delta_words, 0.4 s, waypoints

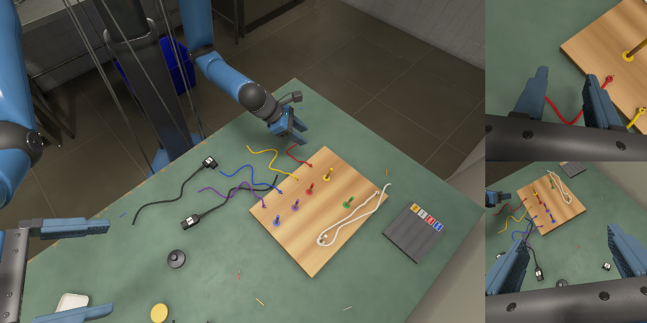R -193 346 51, 78 58 24, 29 0 -96, 94. L 173 681 494, 73 67 -11, -15 0 -99, 43. Base. Camera 762, -2 86 50, 100 3 0

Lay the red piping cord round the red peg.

R right 0 L left 120 up 2 away 73 tipaway 1 cw 1 tipleft 3 B500500500
